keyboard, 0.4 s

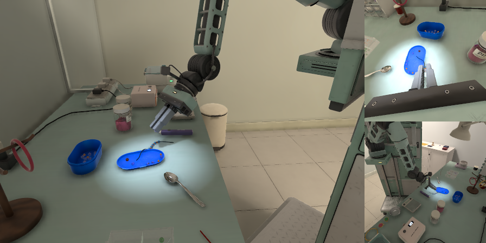R -77 296 582, -62 64 -46, -59 0 81, 7. Camera 1016, -1 44 90, 100 1 0

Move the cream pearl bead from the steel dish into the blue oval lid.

> a10 f30 s44 x7
